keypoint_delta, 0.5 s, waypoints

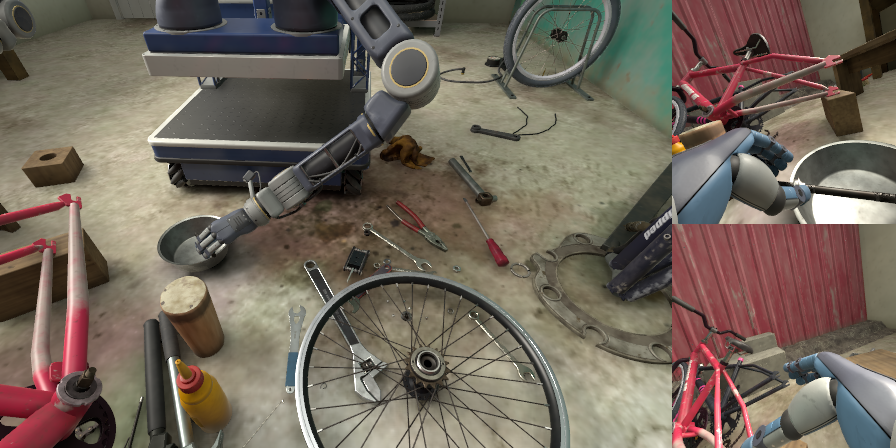R -644 186 571, 56 41 -72, -74 -15 -66, 81, tips 13 -10 103, 18 89 104, 3 90 105, -11 90 102. L -280 516 509, -65 75 6, 47 35 81, 31, tips 13 -17 105, 18 -61 106, 4 -61 105, -10 -61 102. Camera 598, 0 67 74, 100 1 0

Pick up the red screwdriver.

R500500500 L500481500503502506497497494t500503500i500496500m500496500r500496500
